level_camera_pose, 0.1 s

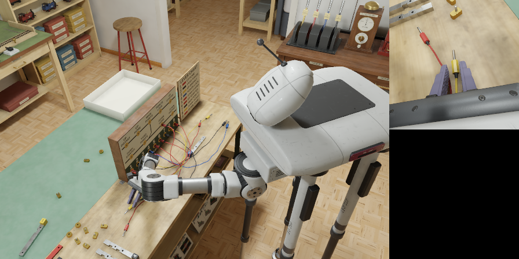R -339 1307 975, -43 71 -56, -79 -1 61, 23. Base. Camera 2157, -2 66 75, 100 3 0
R415827494457571444421499561023 B500500500

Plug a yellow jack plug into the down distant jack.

R415827493455571445422499563023
